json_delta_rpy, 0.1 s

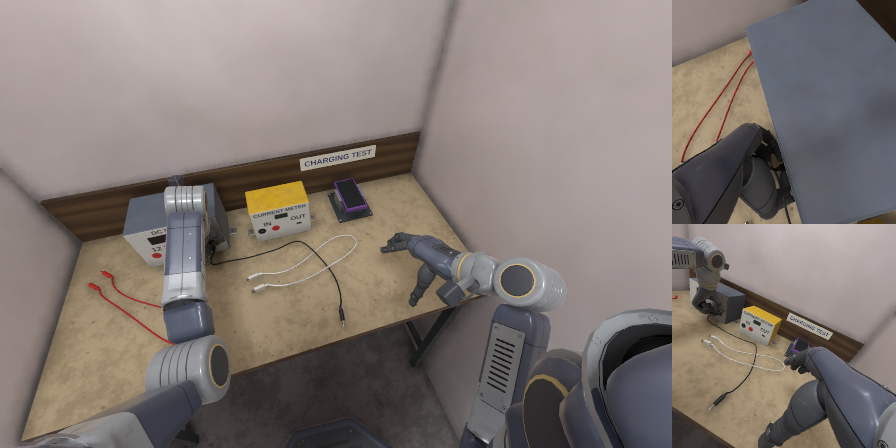R 382 -206 159, 16 34 -93, 96 17 23, 96, tips 15 -12 123, 21 106 124, 4 106 125, -13 107 122, -28 104 102. L 619 203 42, 34 -39 -85, 20 -86 48, 6, tips 17 -31 106, 18 -60 108, 6 -45 63, -10 -43 56, -22 -42 51. Base. Camera 109 -17 672, 63 -13 -76, -21 -98 0

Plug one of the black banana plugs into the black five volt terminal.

{"left": {"position": {"x": -4.6, "y": 3.4, "z": 8.2}, "rotation": {"roll": 0.0, "pitch": 0.1, "yaw": -0.6}, "grip": 0.12, "middle": {"middle_x": 0.0, "middle_y": 1.3, "middle_z": 0.6}, "ring": {"ring_x": 0.0, "ring_y": -0.8, "ring_z": 3.3}, "little": {"little_x": 0.9, "little_y": 1.0, "little_z": 0.1}}}
